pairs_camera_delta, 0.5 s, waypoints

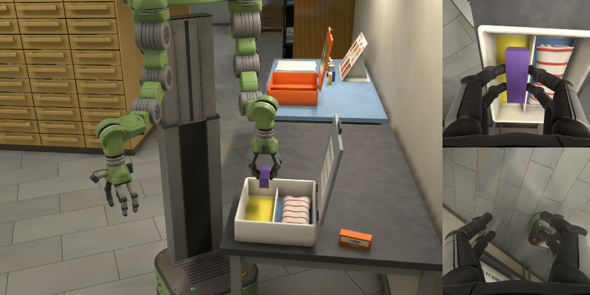R -325 192 1584, 8 94 34, -61 -22 76, 80, tips 18 -48 146, 18 48 146, -18 48 146, -18 -48 146. L 159 96 1755, 3 92 40, 99 3 -15, 30, tips 18 24 146, 18 -23 146, -18 -23 146, -18 24 146. Base. Camera 939, -3 -92 -40

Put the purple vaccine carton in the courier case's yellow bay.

R: position x=+0 y=-1 z=+0 grip=-1 thumb thumb_x=+0 thumb_y=+0 thumb_z=+0 index index_x=+0 index_y=+0 index_z=+0 middle middle_x=+0 middle_y=+0 middle_z=+0 ring ring_x=+0 ring_y=-1 ring_z=+0 | L: position x=-5 y=+40 z=+14 rotation rx=+0.1 ry=+0.9 rz=+0.4 grip=-15 thumb thumb_x=+0 thumb_y=-5 thumb_z=-2 index index_x=+0 index_y=+8 index_z=-3 middle middle_x=+0 middle_y=+9 middle_z=-3 ring ring_x=+0 ring_y=-8 ring_z=-2 | base forward=+0 left=+0 turn_left=+0.0
